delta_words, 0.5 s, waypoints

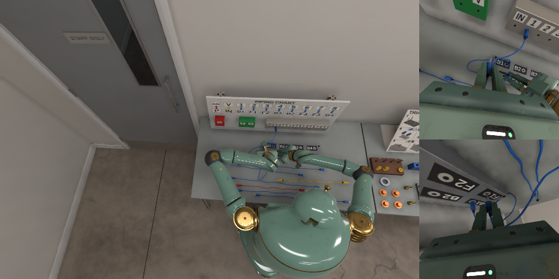R 301 1453 534, -58 70 42, -58 -1 -81, 13. L 207 1342 518, -2 74 67, 100 0 3, 13. Base. Camera 1520, -8 91 40, 100 8 0

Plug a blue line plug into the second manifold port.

R left 2 down 1 away 1 close 13 L right 0 close 13 B500500500
